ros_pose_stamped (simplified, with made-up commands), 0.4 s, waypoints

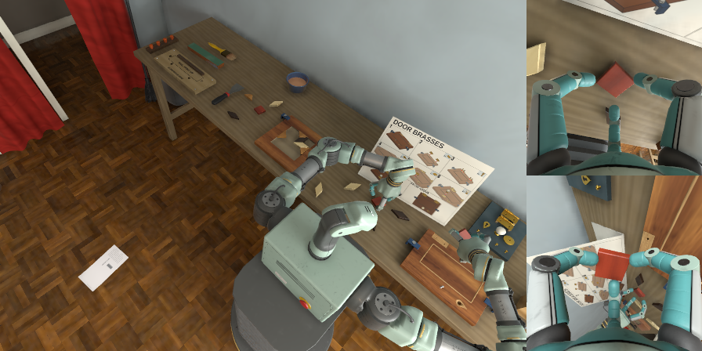R 542 -322 951, 71 29 -64, -68 52 -52, 47, tips 0 -33 135, 28 16 133, -27 15 134. L 524 -8 851, 0 0 -100, 79 -62 0, 61, tips 0 39 142, 33 -19 141, -33 -19 141. Base. Camera -336 -91 1995, 42 38 -83, 71 -70 4
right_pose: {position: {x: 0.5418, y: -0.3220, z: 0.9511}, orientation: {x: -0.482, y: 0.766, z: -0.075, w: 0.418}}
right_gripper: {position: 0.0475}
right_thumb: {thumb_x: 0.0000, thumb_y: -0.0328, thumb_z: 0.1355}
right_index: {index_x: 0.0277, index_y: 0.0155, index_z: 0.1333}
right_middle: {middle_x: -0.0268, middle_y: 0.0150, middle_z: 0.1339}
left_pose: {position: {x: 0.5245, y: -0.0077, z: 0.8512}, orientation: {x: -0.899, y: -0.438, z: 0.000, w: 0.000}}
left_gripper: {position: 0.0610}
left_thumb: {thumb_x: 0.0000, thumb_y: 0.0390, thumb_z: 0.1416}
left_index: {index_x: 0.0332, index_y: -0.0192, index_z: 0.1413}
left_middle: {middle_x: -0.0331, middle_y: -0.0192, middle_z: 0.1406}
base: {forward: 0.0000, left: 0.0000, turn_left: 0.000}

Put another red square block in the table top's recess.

right_pose: {position: {x: 0.5418, y: -0.3221, z: 0.9510}, orientation: {x: -0.482, y: 0.766, z: -0.075, w: 0.418}}
right_gripper: {position: 0.0323}
right_thumb: {thumb_x: 0.0000, thumb_y: -0.0256, thumb_z: 0.1327}
right_index: {index_x: 0.0178, index_y: 0.0101, index_z: 0.1282}
right_middle: {middle_x: -0.0179, middle_y: 0.0102, middle_z: 0.1301}
left_pose: {position: {x: 0.5245, y: -0.0097, z: 0.8278}, orientation: {x: -0.896, y: -0.445, z: 0.001, w: 0.001}}
left_gripper: {position: 0.0499}
left_thumb: {thumb_x: 0.0000, thumb_y: 0.0350, thumb_z: 0.1356}
left_index: {index_x: 0.0276, index_y: -0.0162, index_z: 0.1321}
left_middle: {middle_x: -0.0270, middle_y: -0.0157, middle_z: 0.1324}
base: {forward: 0.0001, left: 0.0000, turn_left: 0.000}
